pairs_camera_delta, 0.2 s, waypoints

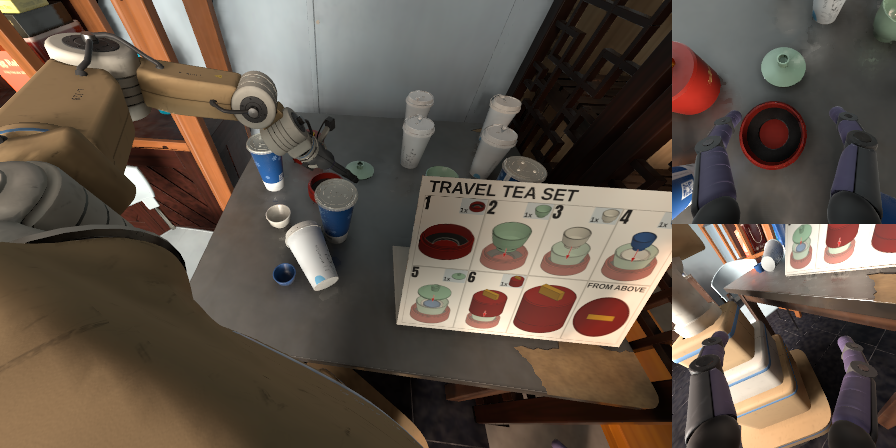R 309 375 351, -68 -36 64, 73 -19 66, 126, tips 0 -74 146, 0 74 147. L -2 -149 681, 40 10 91, 78 49 -40, 107, tips 0 63 149, 0 -60 150. Base. Camera 1287, 0 -62 -78

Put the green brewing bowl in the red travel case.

R: position x=+0 y=+0 z=+0 rotation rx=+0.1 ry=+0.0 rz=+0.0 thumb thumb_x=+0 thumb_y=+0 thumb_z=+0 index index_x=+0 index_y=+0 index_z=+0 | L: position x=+49 y=-6 z=-8 rotation rx=-0.5 ry=+0.2 rz=+1.2 grip=-18 thumb thumb_x=+0 thumb_y=-4 thumb_z=+0 index index_x=+0 index_y=+6 index_z=-1 | base forward=+0 left=+0 turn_left=+0.0
